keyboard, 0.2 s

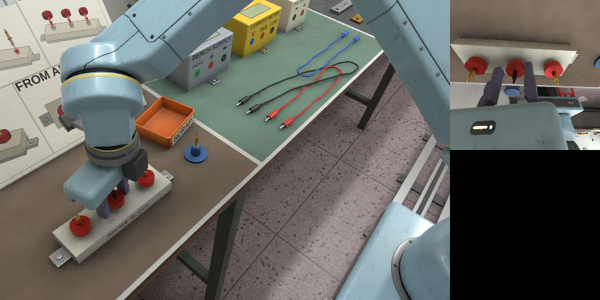R -112 442 320, 0 100 -1, 40 1 92, 37. Camera 490, 8 72 69, 99 -11 0

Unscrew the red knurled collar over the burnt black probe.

> d6 f1 s3 e20
